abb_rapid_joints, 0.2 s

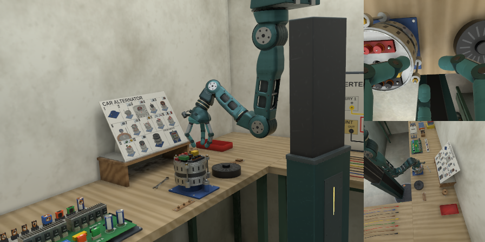R joints -12 0 130 33 -102 141, 360 123 179, -1 1 -100, -39 -92 -1, 46, tips 0 -31 152, 27 16 152, -27 16 152. Torso joints 823. Base. Camera -777 1104 552, 78 -60 -18, -62 -78 -6
MoveAbsJ [-12.5,0.4,130.0,33.1,-102.3,140.9], vmax, fine, tool0;
g_MoveTo 45.8;
Set_thumb [0.0,-31.4,152.3];
Set_index [26.9,15.5,152.1];
Set_middle [-27.0,15.6,152.1];
Set_torso [823.2];
Set_base [0.0,0.0,0.0];

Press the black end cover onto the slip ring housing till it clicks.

MoveAbsJ [-0.5,-1.9,126.3,36.9,-102.5,130.0], vmax, fine, tool0;
g_MoveTo 45.6;
Set_thumb [0.0,-31.5,152.3];
Set_index [26.6,15.3,152.0];
Set_middle [-26.2,15.6,152.1];
Set_base [-0.1,0.0,0.0];
